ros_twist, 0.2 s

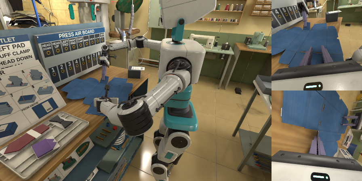R 573 -155 34, -10 62 -78, -6 78 62, 2. L 435 90 19, 21 -88 -43, -97 -23 0, 38. Base. Camera 142 832 525, 14 -86 -49, -98 -18 3

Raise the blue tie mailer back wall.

right_twist: {linear: {x: -0.023, y: -0.014, z: 0.013}, angular: {x: 0.55, y: -0.88, z: 0.17}}
right_gripper: {position: 0.000}
left_twist: {linear: {x: -0.005, y: 0.000, z: -0.006}, angular: {x: 0.00, y: 0.00, z: 0.00}}
left_gripper: {position: 0.038}
cmd_vel: {linear: {x: 0.000, y: 0.000}, angular: {z: 0.00}}
